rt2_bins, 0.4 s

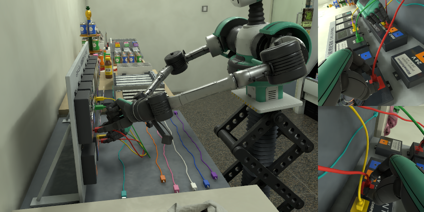R 658 74 836, 86 3 -50, -4 100 -1, 2, tips 15 35 124, 16 59 125, 6 45 63, -10 43 56, -22 42 51. L 659 312 983, 90 -10 -42, 12 99 3, 4, tips 16 -33 124, 16 -58 125, 7 -45 64, -10 -43 57, -22 -42 51. Base. Camera 626 1168 1336, -15 -93 -32, -99 16 -1

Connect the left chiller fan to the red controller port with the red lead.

0 135 126 128 126 128 129 255 128 128 128 128 128 128 128 128 128 128 128 128 128 128 128 134 129 128 131 128 126 253 129 118 122 130 137 121 128 128 128 128 128 128 128 128 128 128 128 128
